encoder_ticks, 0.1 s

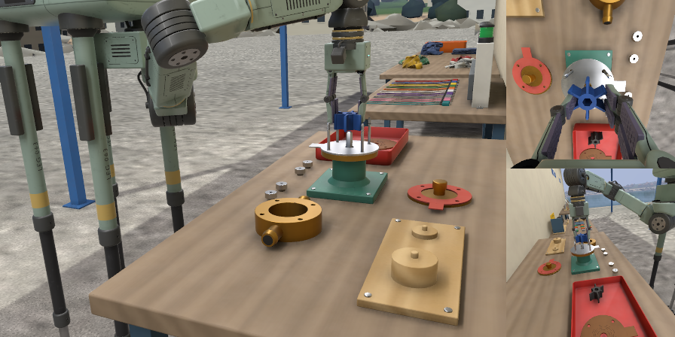R joints 58 116 -73 106 -60 98 144, 657 12 165, 0 0 -100, -100 0 0, 47. Torso joints 581. Base. Camera 900 -967 350, -41 86 -29, 91 42 -5
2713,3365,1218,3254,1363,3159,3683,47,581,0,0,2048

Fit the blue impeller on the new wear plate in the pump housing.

2714,3363,1215,3258,1360,3156,3684,38,581,0,0,2048
